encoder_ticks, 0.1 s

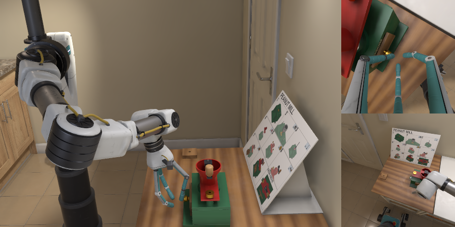R joints 73 65 -98 125 -123 70 70, 401 -229 38, 25 -1 -97, -97 5 -25, 30, tips 0 -19 198, 20 11 199, -19 11 199. Torso joints 464. Camera 430 -1231 779, -2 92 -40, 100 0 -6
2884,2787,937,3469,644,2848,2846,30,0,-19,198,20,11,199,-19,11,199,464

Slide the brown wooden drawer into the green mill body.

2885,2785,938,3462,645,2845,2841,32,0,-23,200,20,11,199,-20,12,199,464
